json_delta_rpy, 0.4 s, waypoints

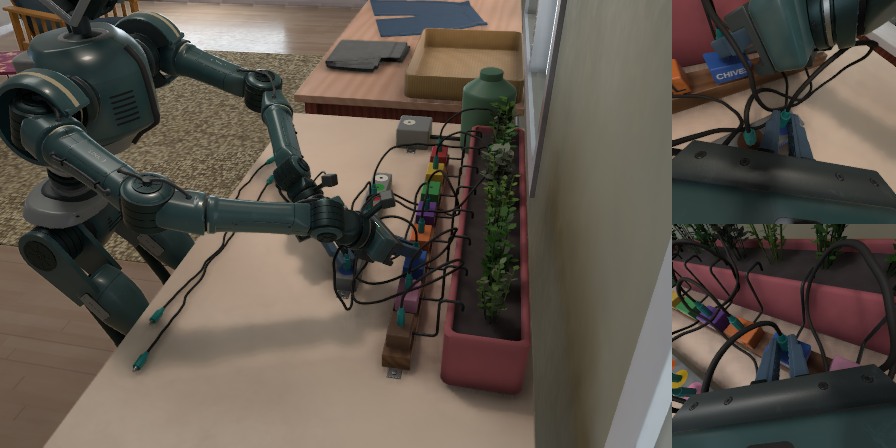R 747 -172 84, 67 49 -55, 59 -81 -1, 12. L 617 -186 56, 64 -54 -55, -65 -76 -1, 12. Base. Camera 846 -1152 780, -20 81 -54, 97 23 -3

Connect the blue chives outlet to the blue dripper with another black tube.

{"right": {"position": {"x": -1.3, "y": -0.6, "z": -26.2}, "rotation": {"roll": -1.6, "pitch": 2.5, "yaw": 0.0}, "grip": 0.00}, "left": {"position": {"x": -0.7, "y": 2.4, "z": -26.5}, "rotation": {"roll": 1.5, "pitch": 2.5, "yaw": 0.0}, "grip": 0.00}, "base": {"forward": 0.1, "left": -0.1, "turn_left": 0.0}}
